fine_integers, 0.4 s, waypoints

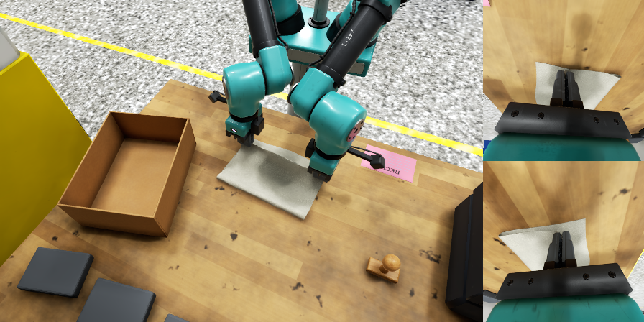R 702 -14 44, 0 -1 -100, -99 14 0, 2. L 735 201 44, 1 0 -100, 99 -13 1, 2. Camera 1165 209 671, -51 -27 -82, -39 92 -5
70217,-1442,4362,20618,-23622,46,236,73525,20137,4396,23613,20635,77,245

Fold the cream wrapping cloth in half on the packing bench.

67521,-1097,2063,20470,-23753,-71,0,71060,20505,2001,23759,20522,-67,17
